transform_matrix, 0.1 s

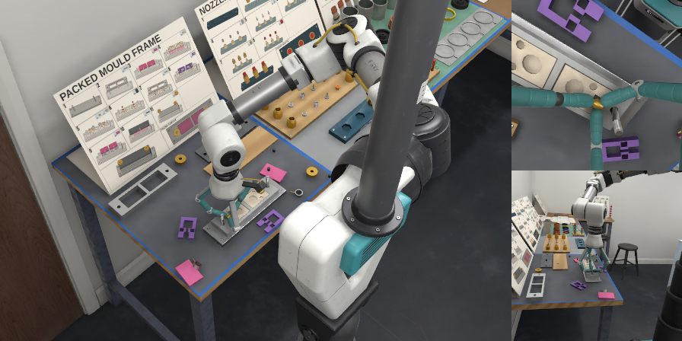R 412 -131 810, 0 -2 -100, -2 100 -2, 10, tips 0 -11 167, 10 6 167, -10 6 167. Base. Camera -283 517 2182, 43 -46 -78, -72 -69 1
matrix: -1.000 -0.022 -0.004 0.412 -0.022 1.000 -0.017 -0.131 0.004 -0.017 -1.000 0.810; gripper: 0.010; thumb: 0.000 -0.011 0.167; index: 0.010 0.006 0.167; middle: -0.010 0.006 0.167
base: 0.000 0.000 0.000

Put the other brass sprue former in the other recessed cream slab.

matrix: -1.000 -0.022 0.001 0.412 -0.022 1.000 -0.022 -0.130 -0.001 -0.022 -1.000 0.808; gripper: 0.000; thumb: 0.000 -0.010 0.167; index: 0.007 0.005 0.165; middle: -0.006 0.004 0.165
